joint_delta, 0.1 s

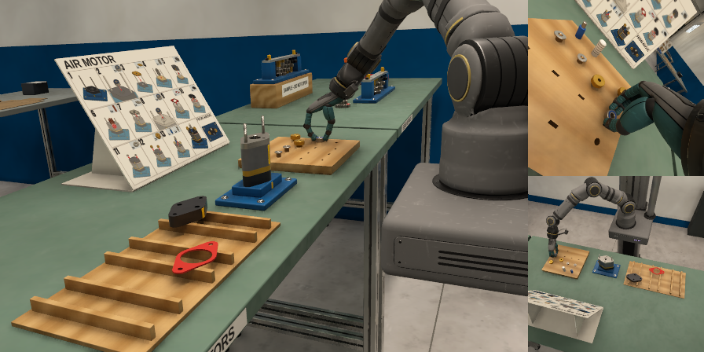R joints 59 47 6 80 42 39 -86, 447 -380 29, 0 0 -100, 100 1 0, 16, tips 13 26 104, 18 54 105, 3 55 105. Torso joints 562. Base. Camera 50 783 306, 41 -86 -29, -91 -42 -5

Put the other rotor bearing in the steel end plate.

R496482496505495509512485t500506499i500496499m500497499
